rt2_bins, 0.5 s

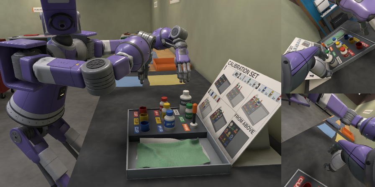R 403 130 177, 0 0 -100, -37 93 0, 51, tips 15 34 124, 21 100 126, 4 100 125, -13 100 121. L 571 224 177, 0 1 -100, -37 93 1, 51, tips 15 -34 124, 21 -100 125, 4 -100 125, -12 -100 122. Base. Camera 704 -793 480, -30 89 -36, 95 30 -3

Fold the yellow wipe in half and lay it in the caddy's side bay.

0 128 128 128 128 128 128 119 128 128 128 128 128 128 128 128 128 128 128 128 128 128 128 128 128 128 121 128 128 128 128 128 128 128 128 128 128 128 128 105 200 128
